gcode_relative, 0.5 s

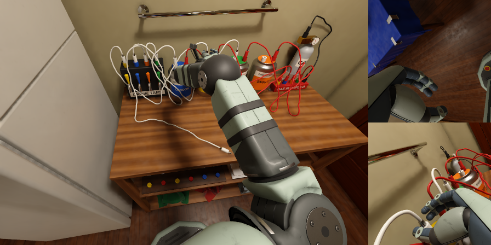R 704 -464 246, 94 -33 -10, -33 -94 0, 22, tips 13 22 105, 20 57 105, 5 56 105, -8 34 56. L 120 438 252, -32 -70 -63, 40 -71 58, 26, tips 13 -20 104, 20 -59 105, 5 -59 105, -8 -34 56. Base. Head -27 50. Camera 123 -35 583, 57 -30 -77, -46 -89 0

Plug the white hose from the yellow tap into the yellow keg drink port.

T1 G91 G1 X-0.1 Y1.3 Z11.1 A0.0 B0.0 C0.0 S22.2
T1 M100 (thumb) -0.9 1.1 -0.9
